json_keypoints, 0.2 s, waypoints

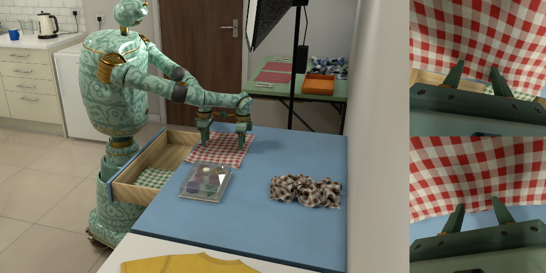R 640 -177 812, -1 1 -100, 15 99 1, 56. L 467 -150 813, 1 0 -100, -16 -99 0, 53. Base. Camera 650 -1843 1638, -10 90 -43, 99 10 -2
{"right": {"points": [641.2, -177.7, 932.3, 634.7, -214.2, 812.1, 646.0, -139.5, 812.6]}, "left": {"points": [466.3, -149.9, 933.2, 461.5, -186.2, 813.2, 473.5, -113.8, 813.3]}, "base": [0.0, 0.0, 0.000]}

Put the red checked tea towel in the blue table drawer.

{"right": {"points": [640.7, -177.7, 931.2, 634.2, -214.2, 810.9, 645.6, -139.5, 811.4]}, "left": {"points": [466.8, -150.0, 931.7, 462.0, -186.3, 811.7, 474.0, -113.9, 811.7]}, "base": [-0.2, 0.1, 0.000]}
